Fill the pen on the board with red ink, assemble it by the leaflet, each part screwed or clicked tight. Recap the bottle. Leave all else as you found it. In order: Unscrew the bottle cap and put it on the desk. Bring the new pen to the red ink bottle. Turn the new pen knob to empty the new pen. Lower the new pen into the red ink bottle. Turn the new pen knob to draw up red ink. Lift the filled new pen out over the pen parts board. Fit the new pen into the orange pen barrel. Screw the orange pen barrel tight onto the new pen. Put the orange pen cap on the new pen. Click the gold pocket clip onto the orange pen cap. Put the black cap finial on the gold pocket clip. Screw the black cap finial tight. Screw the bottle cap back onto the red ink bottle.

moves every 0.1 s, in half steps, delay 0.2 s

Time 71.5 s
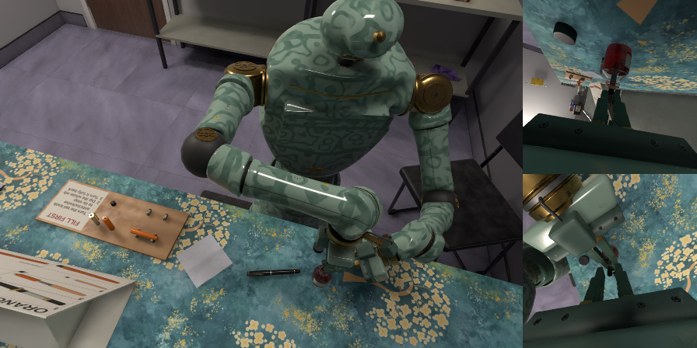C552 R539667323501600501491501400020e469610350 L539677323412547491510500401008e628684375

R496504499500392500500
R497502497501392501500
R497502497501392501500
R497502497500392500500
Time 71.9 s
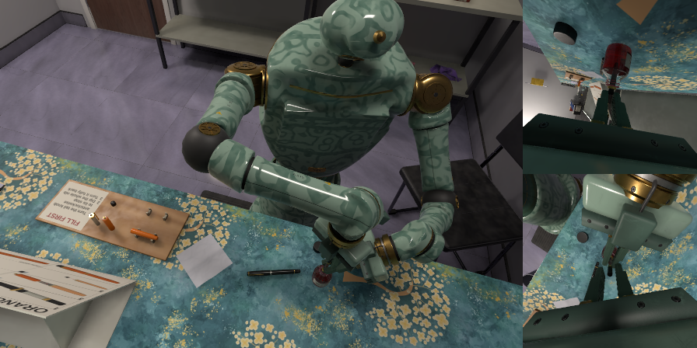C552 R539667324500600502568501426020e470607351 L539677323412547491510500401008e628684375

R499504499501400499487
R499504499501442499500
R497504497500494500500
R497504497500548500500
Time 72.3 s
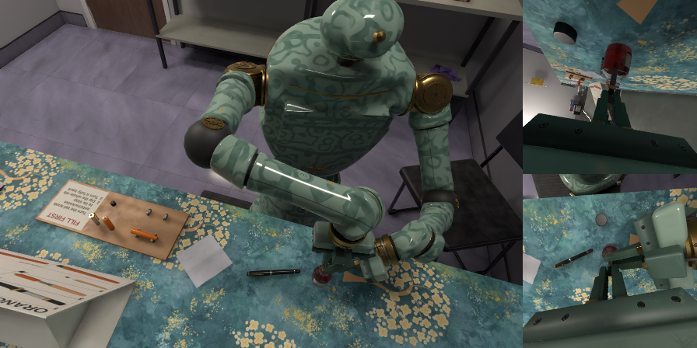C552 R539667324499600502600501492008e472605351 L539677323412547491510500401008e628684375

R499502499500590500497
R499502499500606500500
R499504499500608500500
R499504499500608500500
